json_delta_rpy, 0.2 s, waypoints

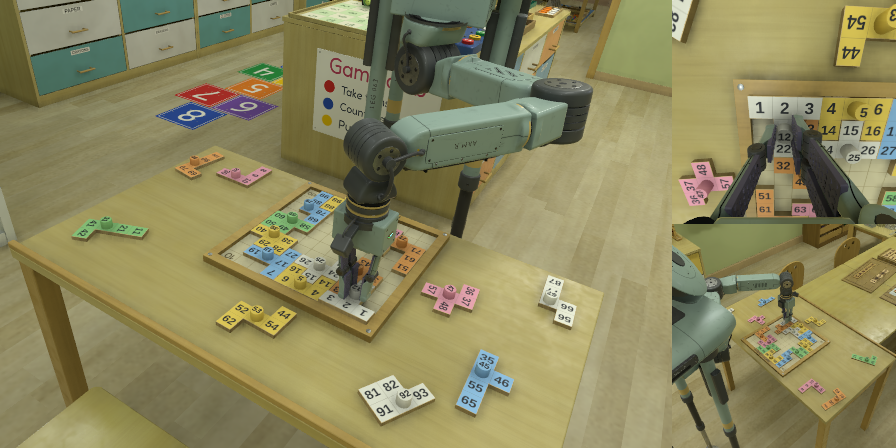R 746 29 38, 0 0 -100, -18 -98 0, 19. Base. Camera 1390 178 603, -79 -24 -56, -34 94 8

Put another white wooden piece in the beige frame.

{"arm": {"position": {"x": 0.3, "y": 0.3, "z": 13.2}, "rotation": {"roll": -0.1, "pitch": 0.1, "yaw": 0.0}, "grip": 0.09}, "base": {"forward": -0.1, "left": -0.3, "turn_left": 0.0}}
